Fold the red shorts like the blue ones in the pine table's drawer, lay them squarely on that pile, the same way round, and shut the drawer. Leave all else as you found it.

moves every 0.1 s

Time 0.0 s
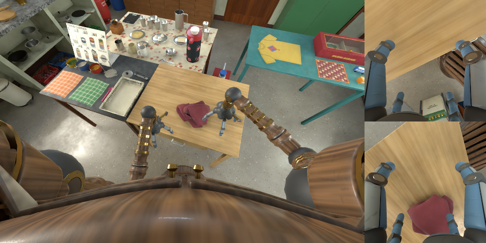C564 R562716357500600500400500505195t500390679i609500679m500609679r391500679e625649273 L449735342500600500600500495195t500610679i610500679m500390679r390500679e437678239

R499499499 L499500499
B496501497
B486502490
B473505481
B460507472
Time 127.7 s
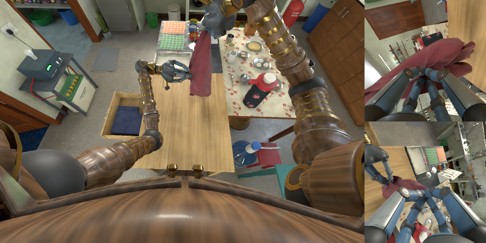C564 R527594414484570569591483539005t500490675i512497676m503515674r490500675e614606329 L507661409594531512478585452001t500510681i512502681m499489682r488498684e458662300

R505497497500499502500 L489490500505500504500
R505496498500499502500e505500496 L488490500506500504500
R505497498500500502500 L488489500506500505500
R505498497500500502500 L488488499506500505500
R505498497500499502500 L488487499507501505500
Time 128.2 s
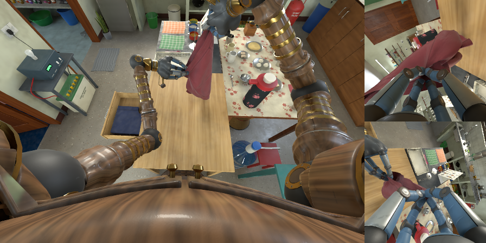C564 R530594414481570569591486539005t500490675i512497676m503515674r490500675e617607326 L502656410592537515471587460001t500510681i512502681m499489682r488498684e456662301

R505498497500499503500 L487487500507501506500
R506499497500500503500 L487486500507500506500e502495508
R506500498500500503500 L487485499507500506500
R505500498500499503500 L487485499508500506500
R505500497500499502500 L487484500508500507500
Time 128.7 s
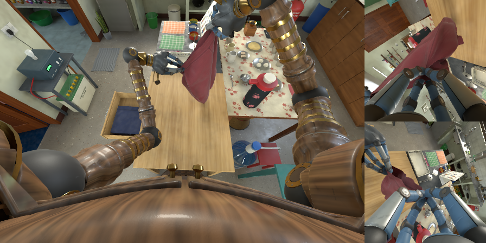C564 R534594413476569568591491540005t500490675i512497676m503515674r490500675e619611323 L495649411587545521461588472001t500510680i512502681m499489682r488497684e456661303

R505501497500500502500 L487484500508500507500
R504501497500500503500 L487483500508500507500
R504502497500499503500 L487482499508501507500
R504502497500499503500 L487482499509501507500
R504503497500499503500 L488482500509500507500
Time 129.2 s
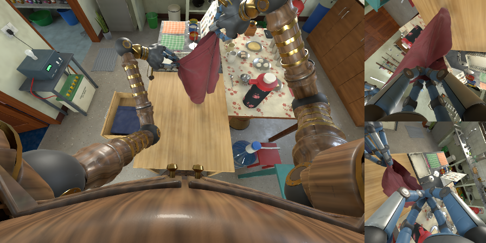C564 R537595413472568568591496542005t500490675i512497676m503515674r490500675e621616319 L488641411581552528449585486001t500510680i512502681m499489682r489497684e455659307

R503504497500499503500e503508492 L488482500509500507500
R502505497500500504500e502509492 L488481499509500507500
R502506497500500504500 L488481499509500507500
R502506497500499503500 L490481499510500508500
R501506498500499503500 L490481500510500508500
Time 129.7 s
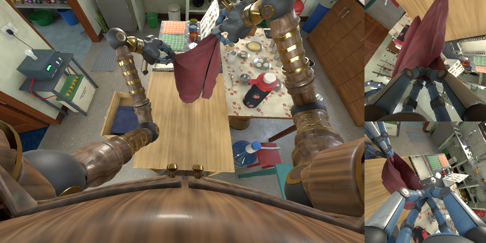C564 R539598412467566567590503543005t500490675i512497676m503515674r490500675e622621314 L482631412573557537438578501001t500510680i511502681m499489682r489497684e453658309

R500508498500499503500 L490481500510500508500
R500509497500499503500 L490481499510500508500
R499509497500500504500 L491481499510500508500
R498509497500500504500 L491482499509500508500
R498511497500499504500 L493482499510501508500
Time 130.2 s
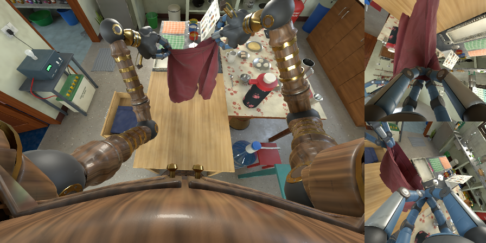C564 R539604411461564566589510544005t500490675i512497676m503514674r490500675e620629309 L476621413563560549425565515001t500510680i511502681m500489682r489497684e452656312

R497511498500499504500 L493482499510501508500
R497512498500499505500e496514489 L494483499510500508500e502497504
R497512497499499506500e496514488 L494484499510500508500
R498507497499499504500e496510493 L497490499506500505500
R498501498e498503499
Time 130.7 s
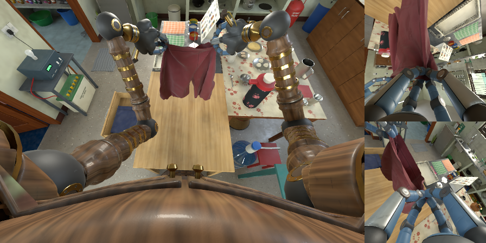C564 R538611411454561565587518545005t500490675i512497676m503514674r490500675e618636303 L473613414555560559417550526001t500510680i511502681m500489682r489497684e452655314

Re500500501
L498499498
hold
hold
hold
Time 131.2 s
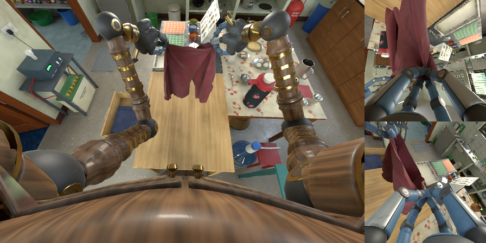C564 R538611411454561565587518546005t500490675i512497676m503514674r490500675e618636303 L473613414555559559418550526001t500510680i511502681m500489682r489497684e452655313

L499499499
hold
hold
hold
hold
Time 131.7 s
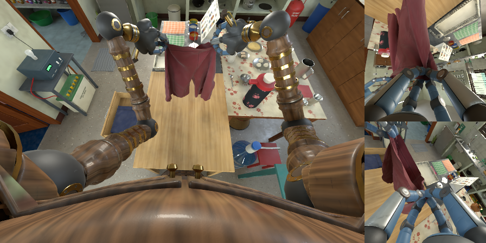C564 R538611411454561565587518546005t500490675i512497676m503514674r490500675e618636303 L473613414555559559418551526001t500510680i511502681m500489682r489497684e452655313

hold
hold
hold
hold
hold
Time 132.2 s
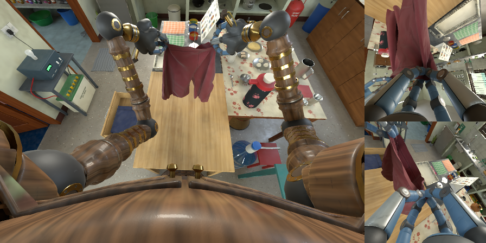C564 R538611411454561565587518546005t500490675i512497676m503514674r490500675e618636303 L473613414555559559418551526001t500510680i511502681m500489682r489497684e452655314

hold
hold
hold
hold
hold
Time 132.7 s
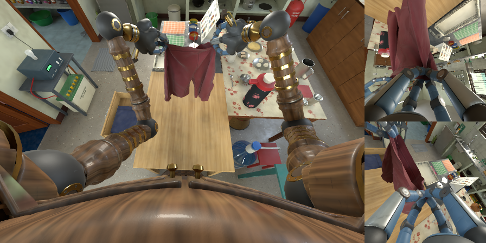C564 R538611411454561565587518546005t500490675i512497676m503514674r490500675e618636303 L473613414555559559418551526001t500510680i511502681m500489682r489497684e452655314

hold
hold
hold
hold
hold
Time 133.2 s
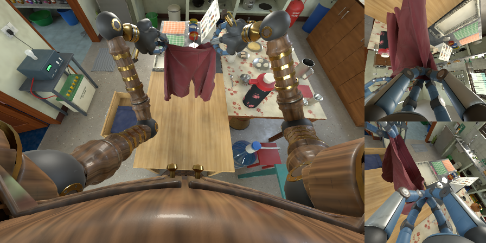C564 R538611411454561565587518546005t500490675i512497676m503514674r490500675e618636303 L473613414555559559418551526001t500510680i511502681m500489682r489497684e452655314

hold
hold
hold
hold
hold
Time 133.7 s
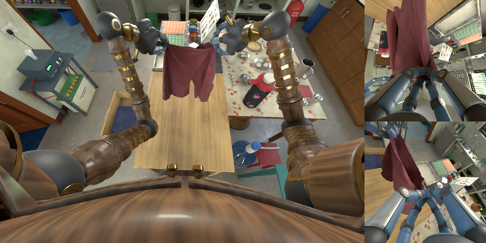C564 R538611411454561565587518546005t500490675i512497676m503514674r490500675e618636303 L474613414555559559418551526001t500510680i511502681m500489682r489497684e452655314

hold
hold
hold
hold
hold
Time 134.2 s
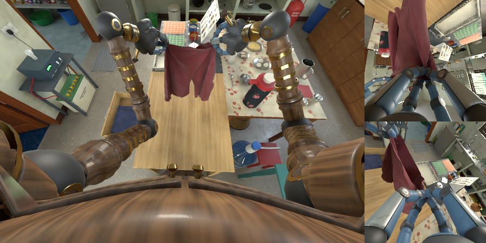C564 R538611411454561565587518546005t500490675i512497676m503514674r490500675e618636303 L473613414555559559418551526001t500510680i511502681m500489682r489497684e452655314

hold
hold
hold
hold
hold
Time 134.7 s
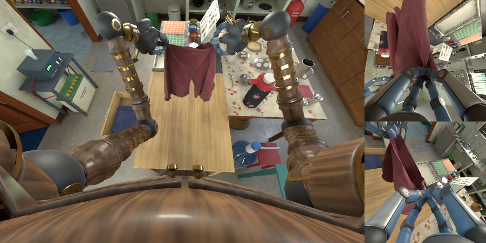C564 R538611411454561565587518546005t500490675i512497676m503514674r490500675e618636303 L474613414555559559418551526001t500510680i511502681m500489682r489497684e452655314

hold
hold
hold
hold
hold
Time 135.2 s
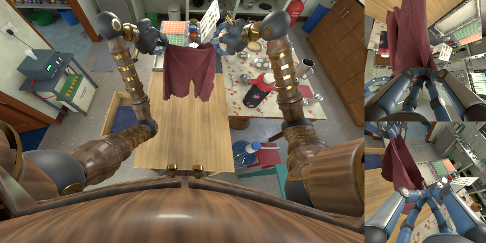C564 R538611411454561565587518546005t500490675i512497676m503514674r490500675e618636303 L473613414555559559418551526001t500510680i511502681m500489682r489497684e452655314

hold
hold
hold
hold
hold
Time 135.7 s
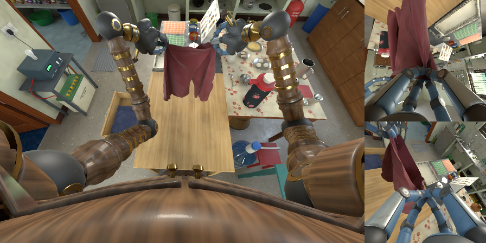C564 R538611411454561565587518546005t500490675i512497676m503514674r490500675e618636303 L473613414555559559418551526001t500510680i511502681m500489682r489497684e452655314

hold
hold
hold
hold
R498500498501500501500 L499498498501500500500
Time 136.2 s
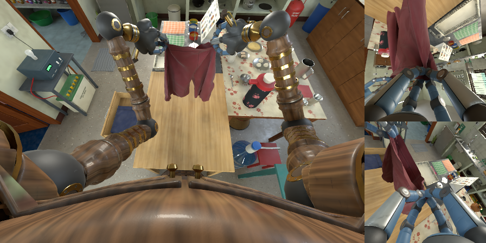C564 R538611411454561565587518546005t500490675i512497676m503514674r490500675e618636303 L474613414555559559418551526001t500510680i511502681m500489682r489497684e452655314

R497505498500499503500 L497493498505500503500
R496511498500499505500 L496487499508500507500
R495514498500499507500 L496484499508501509500
R493515498500499507500 L497485499507503509500
R493515498499499507500 L497486500506503509500
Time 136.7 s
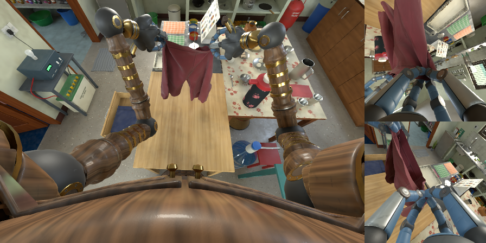C564 R535617411447556564584526547005t500490675i512497676m503514674r490500675e614644297 L472607414549558565413537532001t500510680i511502681m500489682r489497684e451654315

R492516498499498507500e491515488 L498486500505503509500
R491515498500498507500e491515487 L498487500504504509500
R491515497500499507500e488515487 L500488499504504509500
R491516497499499507500 L500488499504504509500
R490516498499499506500 L500488499504504508500
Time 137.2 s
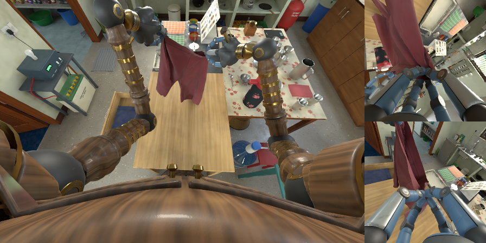C564 R531626410438549561578538549005t500490675i512497676m503514674r490500675e607653290 L472601415543561566411518541001t500510680i511502681m500489682r489497684e450650321

R489516498500499506500 L501490500504504508500
R489516498500499507500 L502491500504503509500
R489516498500498506500 L503491499504503509500
R489515498500498506500 L502492499504504508500
R488515498499499506500 L503493499504504508500
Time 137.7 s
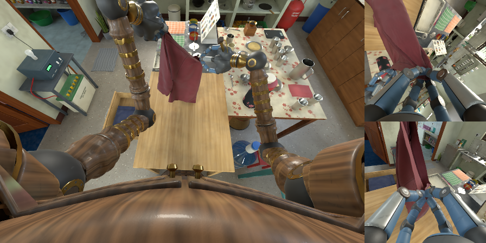C564 R525635410431541559572548551005t500490675i512497676m503514674r490500675e599661283 L474597416538563568412501548001t500510680i511502681m500489682r489497684e450647324

R488515498499499506500 L503494499504503508500
R487514498500499506500e490507493 L504494499504503507500
R487514498500499506500 L505494499504504507500
R488514499500499505500 L504495499504503507500
R488513498500499505500 L504496499504503507500
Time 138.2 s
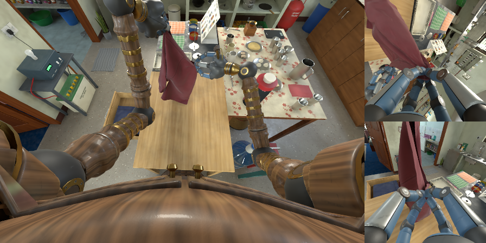C564 R519642410426534557565555552005t500490675i512497676m503514674r490500675e592666278 L476594416533563570416486553001t500510680i511502681m500489682r489497684e449645326

R488512498499499505500 L504497499504503507500
R487512498499499505500 L505497499503503507500
R488511499500499505500 L505498498503503507500
R488511498500499505500 L505498498503503507500e503500500
R488510498500499505500 L505498499503503506500
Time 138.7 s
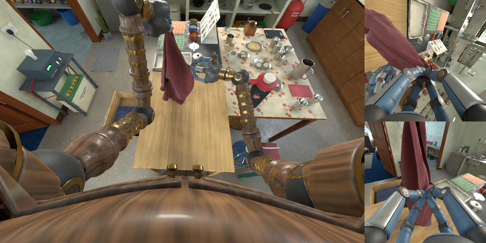C564 R512649410421527555558562553005t500490675i512497676m503514674r490500675e586669275 L479594416528563572423470556001t500510680i511502681m500489682r489497684e449645326

R489509498500499504500 L505498499503503505500
R489508498499499504500 L504499499503502505500
R489508499499500504500 L504500498503502505500
R490508499500500504500 L505499498503502505500
R491507498500499503500 L504499499502502505500
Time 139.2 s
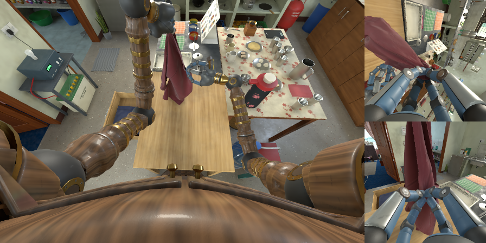C564 R506654410419521554552567553005t500490675i512497676m503514674r490500675e581671273 L482594417525562574429460558001t500509680i511502681m500489682r489497684e449645326

R491506498500499503500 L504499499502502505500
R492505498500499503500 L504500499502502504500
R495503498
R498500499
hold
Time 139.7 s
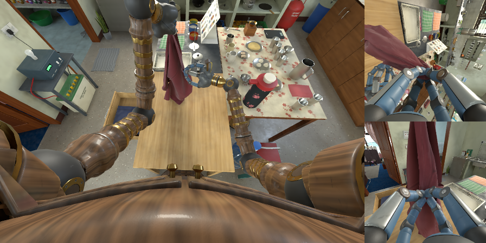C564 R503656409417517553549569553005t500490675i512497676m503514674r490500675e579671272 L484594417524562575433455559001t500509680i511502681m501489682r489497684e449645326

hold
hold
hold
hold
hold
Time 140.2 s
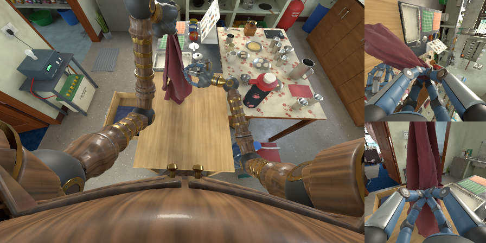C564 R503656409417517553549569553005t500490675i512497676m503514674r490500675e580671272 L484594417524562575433455559001t500509680i511502681m501489682r489497684e449646326

hold
hold
hold
hold
hold
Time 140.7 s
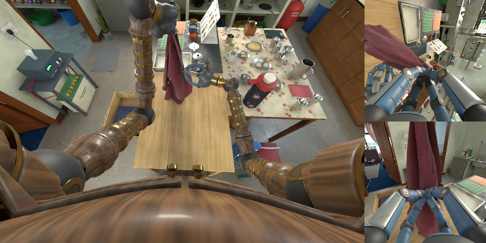C564 R503656409417517553549569553005t500490675i512497676m503514674r490500675e580671272 L484594417524562575433455559001t500509680i511502681m501489682r489497684e449646326

hold
Rt500506495i485503489m497488492r514500490
Rt500491500i503503498m497504500r495500499
Rt500483502i520503502m497518504r478500503
Rt500479504i523503504m497521506r474501505
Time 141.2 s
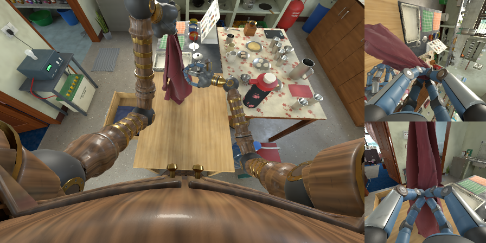C564 R503656409417517553549569553018t500482675i516499675m501519674r485500675e580671272 L484594417524562575433455559001t500509680i511502681m501489682r489497684e449645326

Rt500483504i521502504m499518505r477500505
Rt500491502i509500502m500508502r490500502
Rm500502500r498500500
R500499498i501500500r500500499
R506497494t500495500i504500500m500504500r496500500
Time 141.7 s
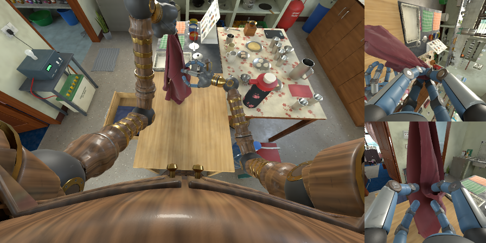C564 R503656409417518553549569553051t500465679i535500679m500535679r465500679e579671272 L484594417524562575433455559001t500509680i511502681m501489682r489497684e449645326

R514495489e502501493
R519494486e501502490
R519494486e500502491
R517496488
R516497489
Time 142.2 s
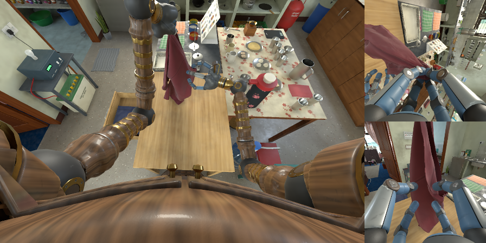C564 R512654403417517553549569553060t500460679i539500679m500539679r460500679e577673266 L484594417524562575433455559001t500509680i511502681m501489682r489497684e449646326

R513497490
R510497492
R508498493504499497500 L499498498
R506500494510498494500
R504501495513497492500
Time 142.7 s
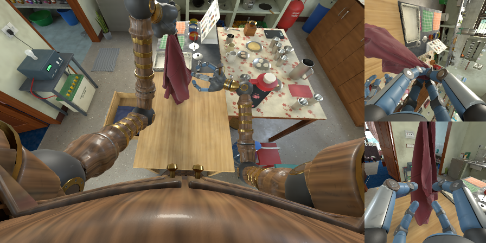C564 R518654400417517554551563559060t500460679i539500679m500539679r460500679e575674262 L484594417524562575433455559001t500509680i511502681m501489682r489497684e449645326

R504501496514497491500
R504501496514497491500
R503503495514497491500
R503504495514497491500
R503504496514497491500
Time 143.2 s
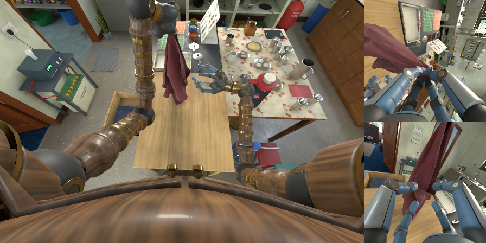C564 R520655398417517554556538574060t500460679i539500679m500539679r460500679e573675260 L484594417524562575433455559001t500509680i511502681m501489682r489497684e449645326

R503504496514497491500
R503506496514496491500
R503507496514496491500
R503507497514497491500e503500499
R502508497514498491500e502500498
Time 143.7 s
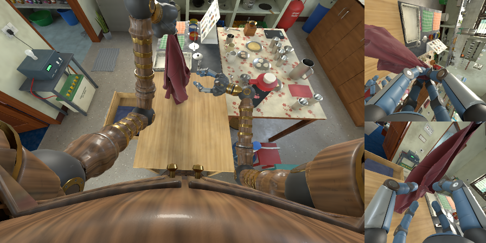C564 R523659396417517553554504584060t500460679i539500679m500539679r460500679e571676259 L484594417524562575433455559001t500509680i511502681m501489682r489497684e449645326

R502509497514497491500e501500499
R502509497514497491500e499500500
R501510497514497491500e499500499
R501512497514497490500
R501512497514497490500
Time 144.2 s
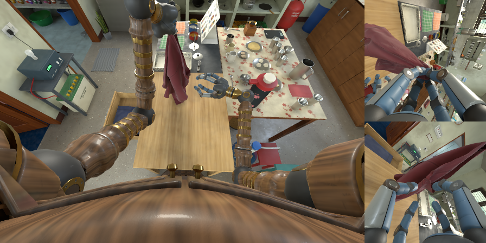C564 R524665396417517553548472583060t500460679i539500679m500539679r460500679e568676257 L484594417524562575433455559001t500509680i511502681m501489682r489497684e449646326

R501512497514497491500
R501513497514497491500
R500515498514497491500
R500515498514497491500
R500516499514497491500
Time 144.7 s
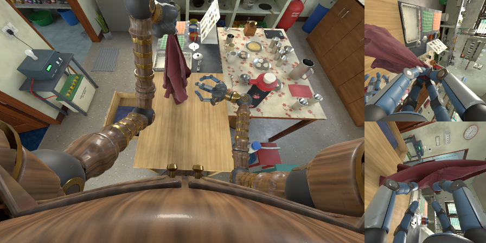C564 R525673395417517553536443574060t500460679i539500679m500539679r460500679e565677255 L484594417524562575433455559001t500509680i511502681m501489682r489497684e449646326

R500516499514497491500
R500511498509498494500
hold
R500500499500500499500
hold
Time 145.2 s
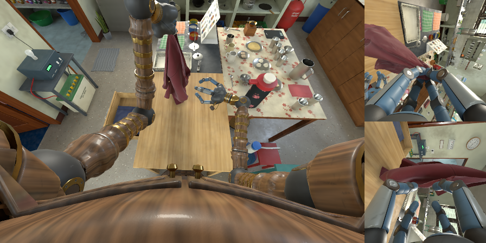C564 R525678395417517553528430566060t500460679i539500679m500539679r460500679e564677255 L484594417524562575433455559001t500509680i511502681m501489682r489497684e449646326

hold
R499499498
hold
hold
hold
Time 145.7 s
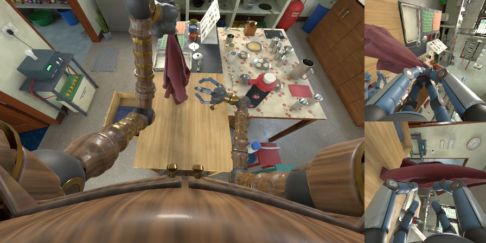C564 R525678395417518553528430566060t500460679i539500679m500539679r460500679e564677255 L484594417524562575433455559001t500509680i511502681m501489682r489497684e449646326

hold
hold
hold
hold
hold
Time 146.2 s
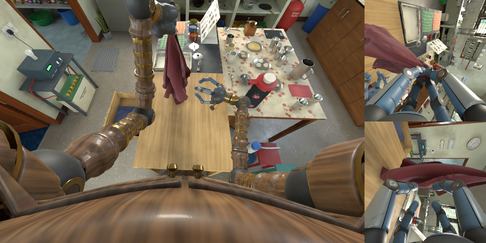C564 R525678395417518553528430566060t500460679i539500679m500539679r460500679e564677255 L484594417524562575433455559001t500509680i511502681m501489682r489497684e449646326

hold
hold
hold
hold
hold
hold
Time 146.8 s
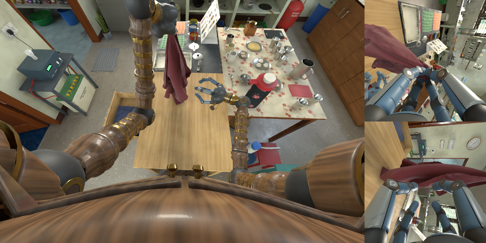C564 R525678395417518553528430566060t500460679i539500679m500539679r460500679e564677255 L484594417524562575433455559001t500509680i511502681m501489682r489497684e449646326

hold
hold
hold
hold
hold
